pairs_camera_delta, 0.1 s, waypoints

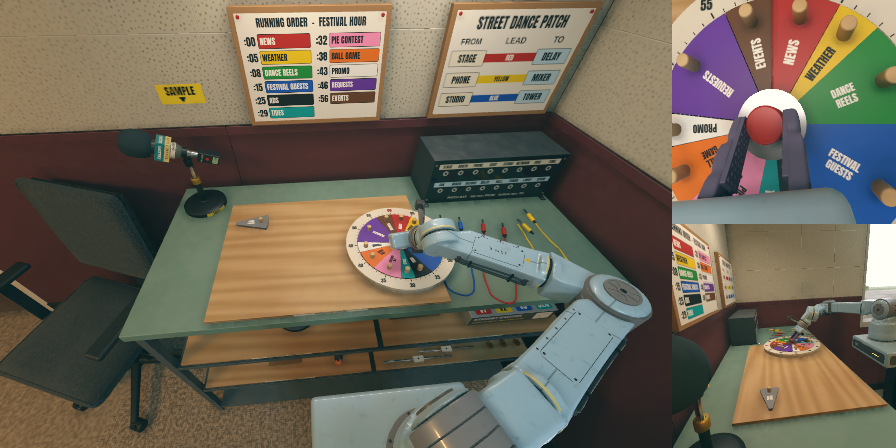R 216 40 862, -16 4 99, 97 -16 17, 30. Camera 701, 0 -71 -71

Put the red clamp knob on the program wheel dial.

position x=-1 y=+3 z=-3 rotation rx=+0.0 ry=+14.8 rz=+14.7 grip=-30
